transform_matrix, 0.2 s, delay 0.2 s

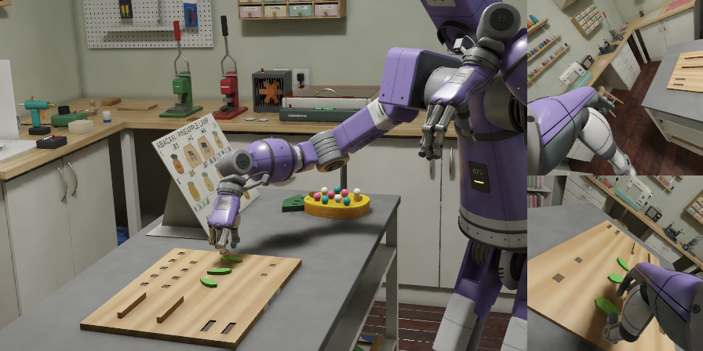R 488 -386 897, 0 0 -100, 83 56 0, 19, tips 17 23 106, 17 70 108, 6 44 74, -10 40 66. L 426 234 1252, 0 1 -100, -100 0 0, 96, tips 15 12 123, 21 -106 124, 4 -106 125, -13 -107 122. Base. Camera 1466 1119 1569, -57 -78 -26, -80 60 -4
right matrix: -0.562 0.827 -0.002 0.488 0.827 0.562 -0.003 -0.386 -0.001 -0.003 -1.000 0.897; gripper: 0.019; thumb: 0.017 0.023 0.106; index: 0.017 0.070 0.108; middle: 0.006 0.044 0.074; ring: -0.010 0.040 0.066
left matrix: 0.000 -1.000 0.004 0.426 -1.000 0.000 0.005 0.234 -0.005 -0.004 -1.000 1.252; gripper: 0.096; thumb: 0.015 0.012 0.123; index: 0.021 -0.106 0.124; middle: 0.004 -0.106 0.125; ring: -0.013 -0.107 0.122
base: 0.000 0.000 0.000

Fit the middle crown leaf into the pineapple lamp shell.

right matrix: -0.561 0.828 -0.001 0.487 0.828 0.561 -0.002 -0.381 -0.001 -0.002 -1.000 0.878
